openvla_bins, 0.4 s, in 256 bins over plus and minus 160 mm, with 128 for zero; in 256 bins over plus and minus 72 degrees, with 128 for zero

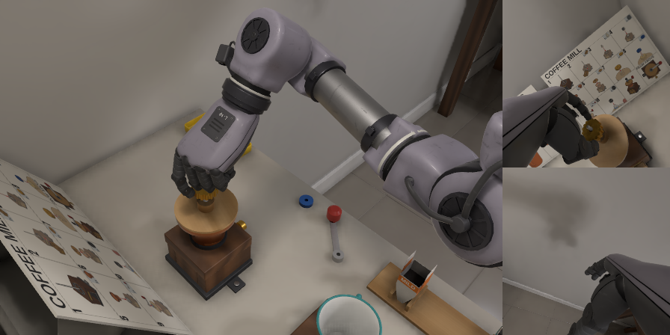R 557 -502 925, -2 71 70, -52 -61 60, 96, tips 15 -12 123, 26 105 124, 5 106 125, -16 106 122, -40 102 103. L -65 25 678, -2 71 71, 74 -47 49, 21, tips 15 -22 124, 23 -71 125, 5 -45 62, -12 -43 56, -28 -40 51. Base. Camera 1455, 2 -71 -70

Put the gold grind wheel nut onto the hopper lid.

128 128 128 128 128 128 255 128 128 128 128 128 128 128 128 128 128 128 128 128 128 128 128 133 133 128 128 128 15 128 128 128 128 128 128 128 128 128 128 128 128 128 128 128 128 128 128
